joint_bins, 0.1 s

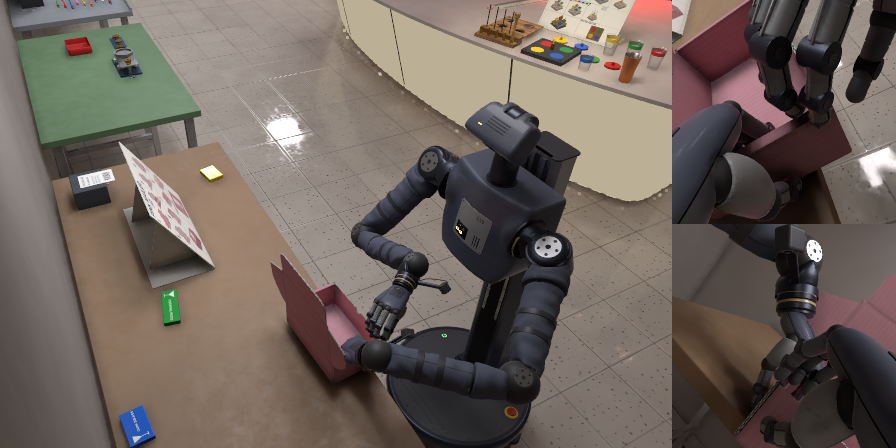R joints 36 17 -71 126 -18 -69 55, 446 96 873, 54 31 -78, 67 40 62, 38, tips 15 22 124, 21 73 126, 4 77 126, -13 72 122, -28 74 109. L joints 65 38 -68 85 103 -73 -44, 518 110 817, -16 -2 -99, -7 100 -1, 7, tips 16 -38 123, 21 -59 125, 4 -60 123, -12 -63 121, -27 -62 109. Torso joints 597. Base. Camera 1040 853 2045, -38 -67 -64, -88 48 3

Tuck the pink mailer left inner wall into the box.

128 128 128 128 128 128 128 59 128 128 128 128 128 128 128 127 128 128 128 128 128 128 128 128 128 128 128 128 128 128 0 128 128 128 128 128 128 128 128 128 128 128 128 128 128 128 128 128 128 128
